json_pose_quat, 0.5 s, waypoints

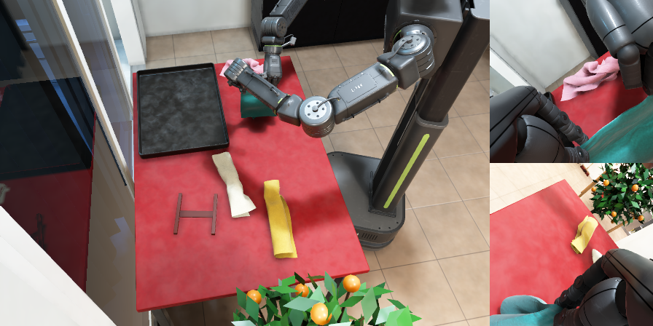R 467 104 170, 13 5 -99, -36 93 0, 0, tips 12 29 106, 20 40 105, 7 43 107, -9 36 47, -18 35 43. L 565 144 171, -11 -8 -99, -41 91 -3, 0, tips 12 -29 105, 20 -41 105, 4 -39 106, -8 -36 47, -18 -35 43. Base. Camera 330 1171 1161, 13 -58 -81, -97 -23 1
{"right": {"position": [0.467, 0.104, 0.170], "rotation": [0.069, -0.182, 0.981, 0.010], "gripper": 0.000, "thumb": [0.012, 0.029, 0.106], "index": [0.020, 0.040, 0.105], "middle": [0.007, 0.043, 0.107], "ring": [-0.009, 0.036, 0.047], "little": [-0.018, 0.035, 0.043]}, "left": {"position": [0.565, 0.144, 0.171], "rotation": [0.065, 0.208, -0.976, 0.029], "gripper": 0.000, "thumb": [0.012, -0.029, 0.105], "index": [0.020, -0.041, 0.105], "middle": [0.004, -0.039, 0.106], "ring": [-0.008, -0.036, 0.047], "little": [-0.018, -0.035, 0.043]}, "base": [0.000, 0.000, 0.000]}

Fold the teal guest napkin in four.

{"right": {"position": [0.453, 0.136, 0.172], "rotation": [0.069, -0.182, 0.981, 0.011], "thumb": [0.014, 0.047, 0.100], "index": [0.019, 0.037, 0.103], "middle": [0.005, 0.034, 0.103], "little": [-0.018, 0.034, 0.043]}, "left": {"position": [0.550, 0.177, 0.173], "rotation": [0.066, 0.207, -0.976, 0.029], "thumb": [0.014, -0.044, 0.101], "index": [0.019, -0.036, 0.104], "middle": [0.004, -0.033, 0.102], "little": [-0.018, -0.034, 0.044]}}
